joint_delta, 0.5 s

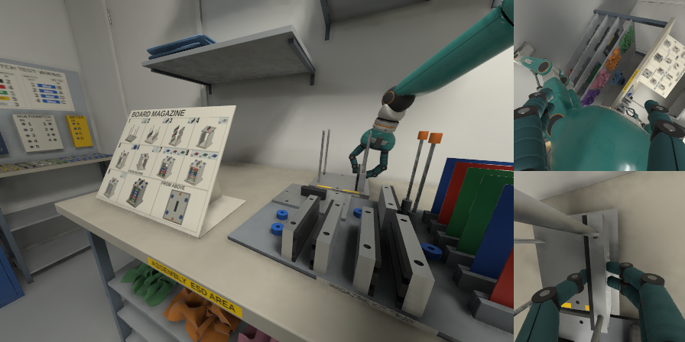R joints 60 114 -92 79 127 -43 134, 306 -729 63, 25 -10 -96, -95 -22 -22, 20, tips 0 -20 146, 12 16 145, -12 17 144. L joints -53 30 52 132 -60 87 -59, 94 363 85, 40 -71 -58, 61 -27 75, 126, tips 0 75 145, 12 -74 147, -12 -74 147. Torso joints 477. Base. Head -46 16. Camera 172 -67 228, 67 -69 -28, -72 -70 0

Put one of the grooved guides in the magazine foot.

R501500500498506501495516t500494499i500510500m500510501 B500500500
